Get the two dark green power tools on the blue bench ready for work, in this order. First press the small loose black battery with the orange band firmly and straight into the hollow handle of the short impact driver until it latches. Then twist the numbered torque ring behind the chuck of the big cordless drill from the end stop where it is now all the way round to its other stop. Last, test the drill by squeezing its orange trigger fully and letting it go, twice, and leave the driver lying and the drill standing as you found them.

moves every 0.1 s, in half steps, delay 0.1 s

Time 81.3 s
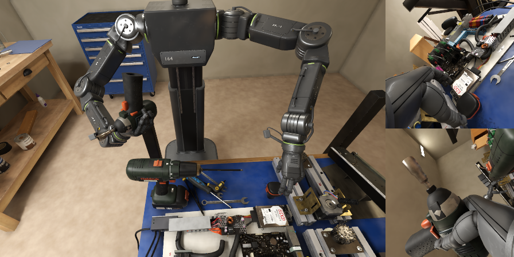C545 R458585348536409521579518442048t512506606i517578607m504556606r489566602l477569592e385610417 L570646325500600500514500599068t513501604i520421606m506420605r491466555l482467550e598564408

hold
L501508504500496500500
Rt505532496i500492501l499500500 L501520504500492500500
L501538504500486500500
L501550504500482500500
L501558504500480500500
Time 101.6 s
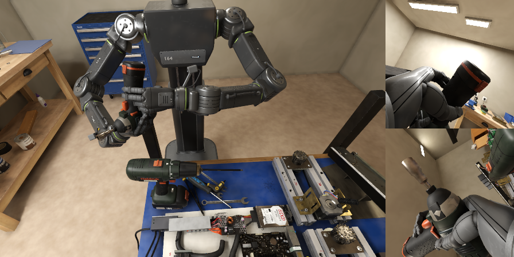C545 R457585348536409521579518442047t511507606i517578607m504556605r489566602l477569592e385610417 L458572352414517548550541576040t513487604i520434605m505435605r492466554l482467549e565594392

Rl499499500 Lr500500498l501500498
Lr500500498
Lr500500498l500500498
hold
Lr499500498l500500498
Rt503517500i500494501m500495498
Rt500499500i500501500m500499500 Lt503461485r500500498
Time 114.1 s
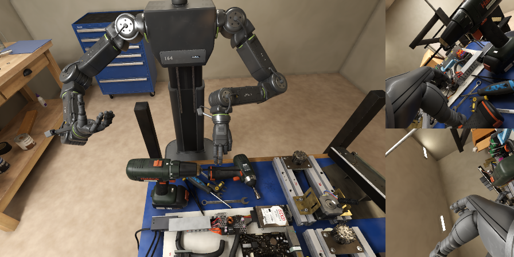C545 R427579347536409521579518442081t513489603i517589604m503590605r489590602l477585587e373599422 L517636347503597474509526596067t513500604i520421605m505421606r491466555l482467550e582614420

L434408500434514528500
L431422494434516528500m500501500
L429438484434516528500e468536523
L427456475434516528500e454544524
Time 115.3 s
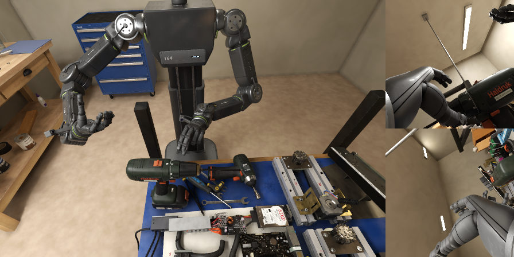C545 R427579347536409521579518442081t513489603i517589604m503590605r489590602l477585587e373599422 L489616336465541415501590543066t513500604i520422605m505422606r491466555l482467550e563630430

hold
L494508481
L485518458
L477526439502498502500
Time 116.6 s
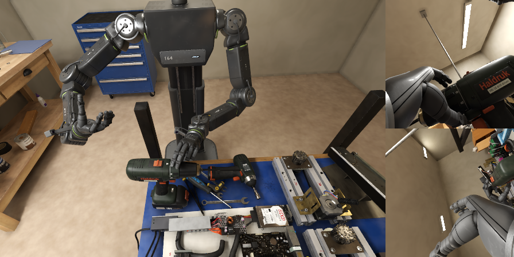C545 R427579347536409521579518442081t513489603i517589604m503590605r489590602l477585587e373599422 L485621324465541416500590543066t513500604i520422605m505422606r491466555l482467550e554630424

Li500511500m500511500
Lt500494500m500506500
Li500504500m500505500
Lt500497500i500502500
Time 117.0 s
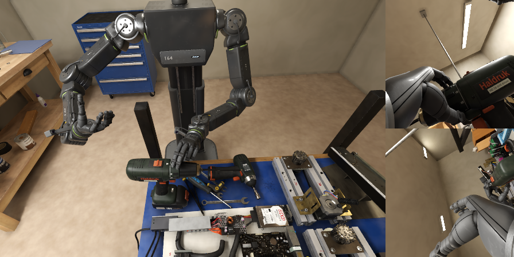C545 R427579347536409521579518442081t513489603i517589604m503590605r489590602l477585587e373599422 L485621325465541416501590543052t512496604i520431606m505430606r491466555l482467550e554630424

Lt500495500i500500499
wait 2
Lt501495500
Lt501494500i500500501
Lt501492500i500504501m500505499
Lt502476497i499512499m500512497r500500498l500500498
Lt503464492i499518497m500518495
Lt503466492i499516497m500516495r500500497l501500498
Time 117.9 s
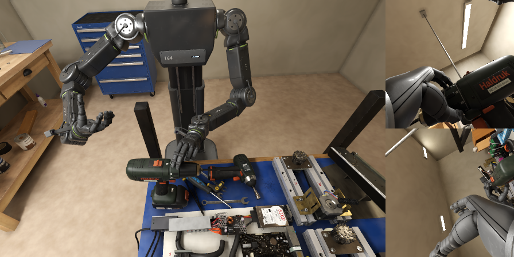C545 R427579347536409521579518442081t513489603i517589604m503590605r489590602l477585587e373599422 L485621325465541416501590543047t512492604i520433605m505433605r491466554l482467549e554630424

Lt503471494i499514498m499515496l501499498
Lt502478496i499511498m499511497r500500498
Lt502483498i499508499m499509498r500500498l500500498
Lt502488499i499506500m500507499r500500498l500500498
L502498500506500501500t502490500i500504500m500505499r500500498
L502494498518500500500t501493500i500503500m500504500r500499498l500499498
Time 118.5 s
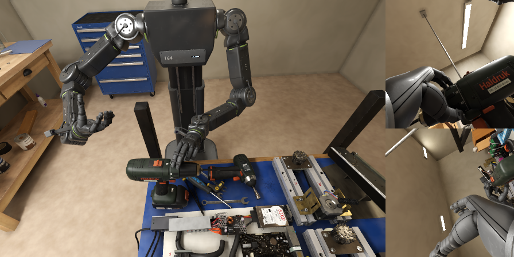C545 R427579347536409521579518442081t513489603i517589604m503590605r489590602l477585587e373599422 L485621325465541416501590543047t512492604i520433605m505433605r492466551l482467546e554630424

L503490495535500501500t501494500l500499499e525474462
L503488493553500499500t501491499m500505499r500499500
L502488491567500498500t502484499i499505500m500506499r500499500
L500490492575502496500t502479498i499506499m500507498r500499499
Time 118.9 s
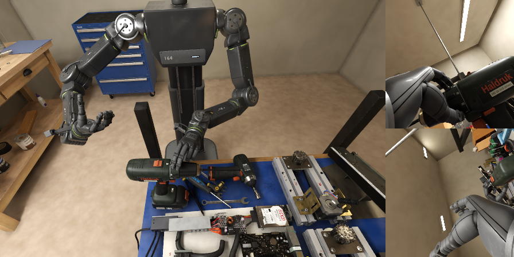C545 R427579347536409521579518442081t513489603i517589604m503590605r489590602l477585587e373599422 L485620324466553422500583556048t512495604i520434605m505434606r492466549l482466544e557627420

L500490492577502496500t502481498l500500499
L500490492577502498500t502484499i500505499m499506499
L500490490577502498500t502485499r500499499e493424420
L501492487577502498500t501486499l500499499
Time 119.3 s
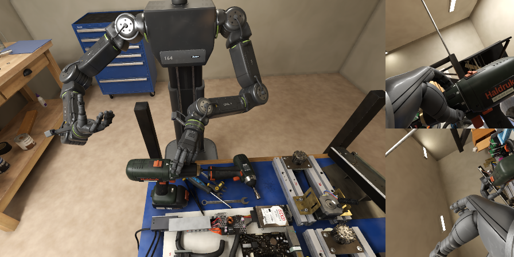C545 R427579347536409521579518442081t513489603i517589604m503590605r489590602l477585587e373599422 L485620323466579449501554584047t512493604i520434605m505433605r492465548l482465543e560617407

L501492487577502498500m500506499
L501494487577500498500i500504500e469418429
L501494487577500498500m500505499e469406429
L501496485577500498500e465396432
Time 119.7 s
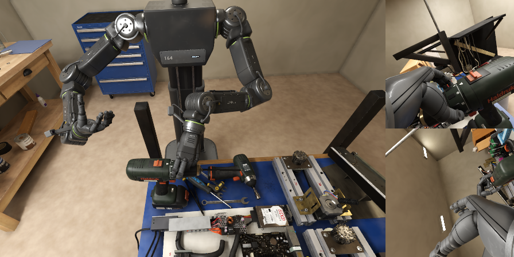C545 R427579347536409521579518442081t513489603i517589604m503590605r489590602l477585587e373599422 L485620322467593486502515599047t512493604i520434605m505433605r492464547l481465543e557605396

L501496487571500499500e459402441
L500496490561500499500e458412454
L501496494545500499500e463436469
hold
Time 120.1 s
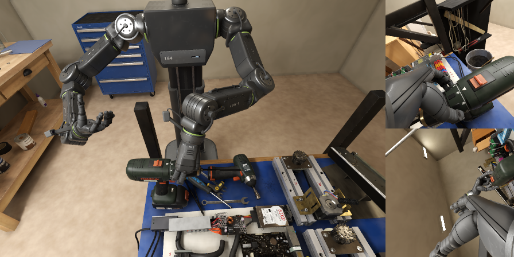C545 R427579347536409521579518442081t513489603i517589604m503590605r489590602l477585587e373599422 L485620321468592524502475597047t512493604i520433605m505433605r492464547l481465543e552590387

hold
L502494502502500502500t502487499i499505499m500506499
Lt502488499
Lt502489499
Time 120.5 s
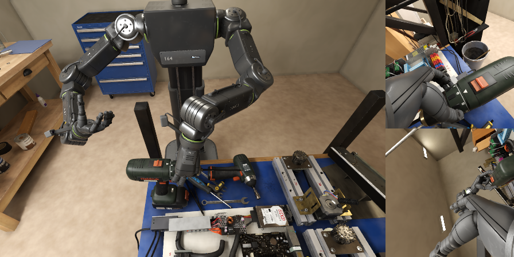C545 R427579346536409521579518442081t513489603i517589604m503590605r489590602l477585587e373599423 L485620321468588534502465594047t512492604i520433605m505432606r492464547l481465543e549586384

L503498503500500500500t502490500i500504500m500505499
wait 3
Lt502492499m500505499
Lt501497500i500502500m500502500
Lt500501500i500499500m500499500
Lt500501500
Lt500501500i500498500m500498500
Lt500502500i500497500m500498500
Lt500504500i500495500m500495500
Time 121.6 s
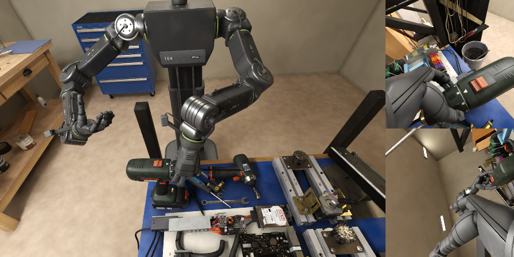C545 R427579347536409521579518442081t513489603i517589604m503590605r489590602l477585587e373599423 L485619321468588534502465594051t512494605i520431606m505430606r492464547l481465543e549586384

Lt500507500i500491500m500491500r500501504l500501501
Lt501505500l500501504
Lr500501502l500501503
Lr500502503l501501505
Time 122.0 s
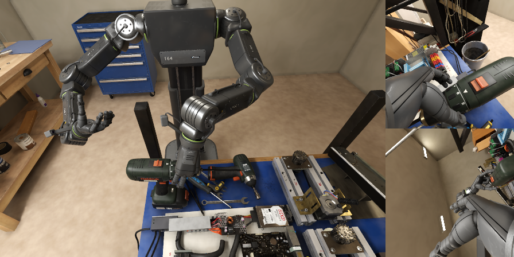C545 R427579347536409521579518442081t513489603i517589604m503590605r489590602l477585587e373599423 L485619321468588534502465593065t512500605i520422606m505422606r492465551l481466545e549586384

Lr500501504
L500498502498500500500l501501502
L501498504488500501500r500500502l500500501e515502503
L502496508472500502500l500500501
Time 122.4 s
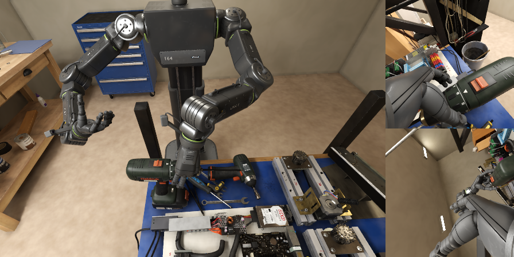C545 R427579347536409521579518442081t513489603i517589604m503590605r489590602l477585587e373599423 L485619321468588534502465594066t513500605i520422606m505421606r492466554l482467549e549586384

L504496511451500500500
L504496518433500502500
L503498522421500502500
L501498524415500504500
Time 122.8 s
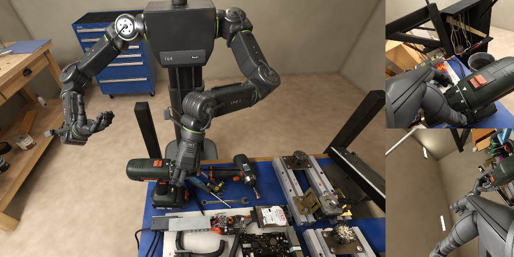C545 R427579347536409521579518442081t513489603i517589604m503590605r489590602l477585587e373599423 L485619321468594509502491600066t513500605i520422606m505421606r492466555l482467550e557589387

L501500522413500504500e552562550
L499504523411500505500e538568555
L498506521411502503500
L500508520411502503500
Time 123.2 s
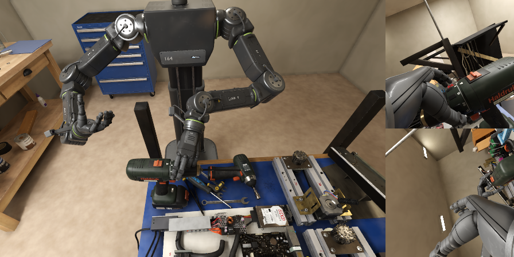C545 R427579347536409521579518442081t513489603i517589604m503590605r489590602l477585587e373599423 L485619322467588465501538593067t513500605i520422606m505421606r492466555l482467550e566599395

L500510520411500503500
L502512518411500503500e485590575
L501512516421500502500
L501512514433500500500
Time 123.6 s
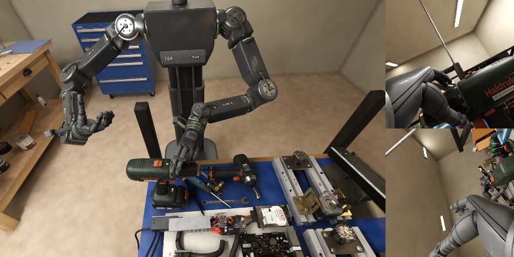C545 R427579347536409521579518442081t513489603i517589604m503590605r489590602l477585587e373599422 L485620323466561428500576565067t513500605i520421606m505421606r492466555l482467550e567612406

L500512510455500499500
L499508506473500500500
hold
hold
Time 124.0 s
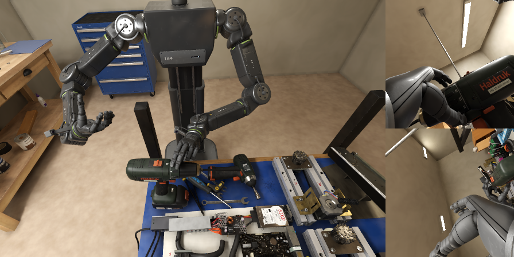C545 R427579347536409521579518442081t513489603i517589604m503590605r489590602l477585587e373599422 L485621324466542416501590544067t513500605i520422606m505421606r492466555l482467550e564619412

hold
hold
L503498503t500496500i500504500m500503500
L503498503502498500500t500491500i500509500m500509500
Lt500494500i500501500m500504500
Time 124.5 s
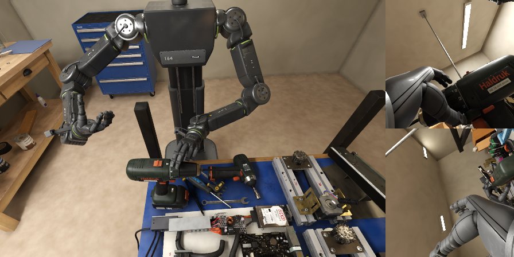C545 R427579347536409521579518442081t513489603i517589604m503590605r489590602l477585587e373599422 L485621325466541415501590543063t513499605i520424606m505423606r492466555l482467550e564620412

L501498504t500489500i500504500m500505499
L501498504t502475497i499512499m500511498r500500498l500500498
L500498502502500502500t503462491i498520498m500518496
L502494500511500502500t504462488i499517497m500516495r500500497
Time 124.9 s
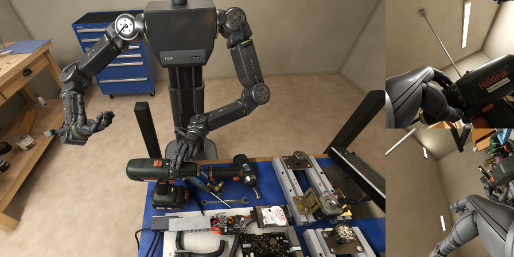C545 R427579347536409521579518442081t513489603i517589604m503590605r489590602l477585587e373599422 L485621325467542415501590544047t512491605i520431605m505431605r492466554l482467549e564620413

L502492498525500501500i499518496m499518495l501500498
L503488495545500501500t503469492i499515498m499514497r500500498
L503486493559500500500t503477496i499510499m500510499r500500498l501500498e517454455
L502486491569500500500t502483497i499507499m500507499r500500498l500500498e516436441
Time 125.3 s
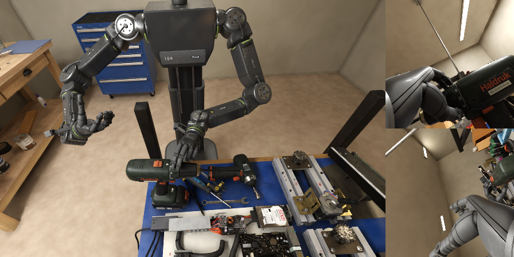C545 R427579347536409521579518442081t513489603i517589604m503590605r489590602l477585587e373599422 L485621324467554423500582557046t512490605i520432605m505432605r492466551l483467546e564619412

L502488491575502498500t502487498i500505499m500505499r500500498
L502488491577502498500t502490499i500503500m499504499r500500498l500500498
L502490491577502498500t502492500i500502500m499502500r500499499l500499499
L502490489577500498500t501493500i499501500
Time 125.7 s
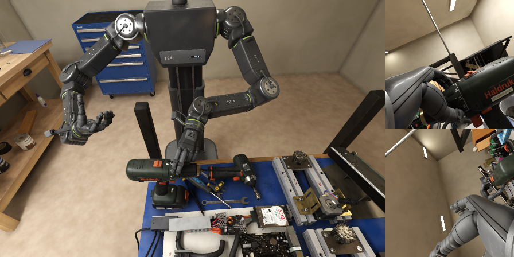C545 R427579347536409521579518442081t513489603i517589604m503590605r489590602l477585587e373599422 L485620323466580450500554584048t512492604i520432605m505432605r492466549l482467544e567609402

L501492487577500498500t501491500m500502500r499498500l500499501
L501494485577500498500t501486499i499504500m500504499
L501496485578500500500t502480498i500507500m500507499l500500499e456432448
L501496485578500500500t502477496i500509499m500509498r500499499l500500499e452422447
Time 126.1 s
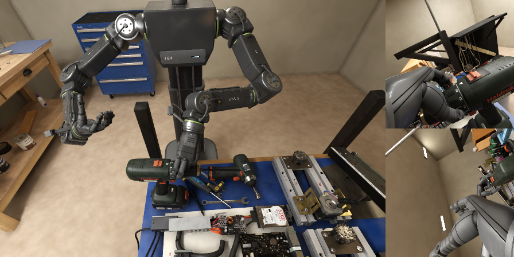C545 R427579347536409521579518442081t513489603i517589604m503590605r489590602l477585587e373599422 L485619322467594486501515599047t512492605i520432605m505432605r491465549l482465545e563598394

L501498487576500500500e448414448
L501498487567500498500t502481497i499507499m500507498r500500499l500499499e448418458
L500498492553500499500t501484498i499506499m500506499r500500499e450432466
L501498496535500499500t501487499i500504500m500505500e463456479
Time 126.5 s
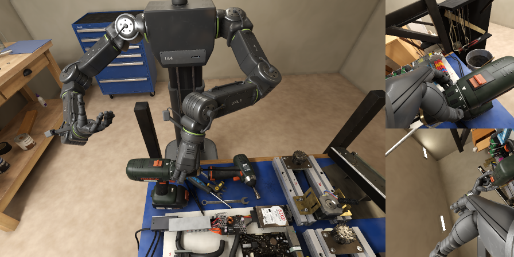C545 R427579346536409521579518442081t513489603i517589604m503590605r489590602l477585587e373599422 L485620321468592524501475597046t512491604i520432605m505432605r492464548l482465543e556586386

Lt501489499m500504500
R503498503 Lt502490499i500503500
Li500504500
hold
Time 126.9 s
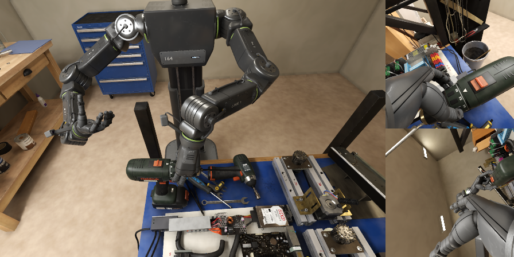C545 R427579346536409521579518442081t513489603i517589604m503590605r489590602l477585587e373599423 L485619321468588534501464593047t512490604i520431605m505431605r492464547l482465543e552581383

Lt501489500i500505500m500506499
Lt501495500i500503500m500503500
Lt500500499i500500499m500500501
L500498502t500501500i500499500m500499500
Lt500501500i500498500m500498500
Lt500502500i500497500m500498499
Lt500502500i500497500m500497500
